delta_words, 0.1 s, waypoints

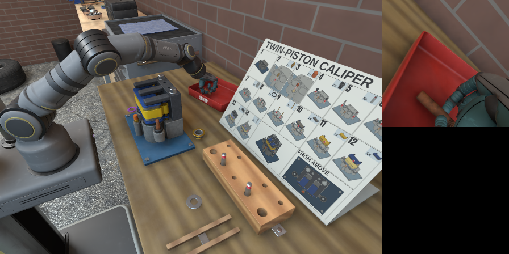R 63 449 798, 0 100 0, 94 0 35, 0, tips 15 31 90, 15 48 92, 5 38 53. Base. Camera 457, -2 62 79, 100 3 0

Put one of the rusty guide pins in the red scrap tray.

R down 2t502525478i507473475m500500500 B500500501
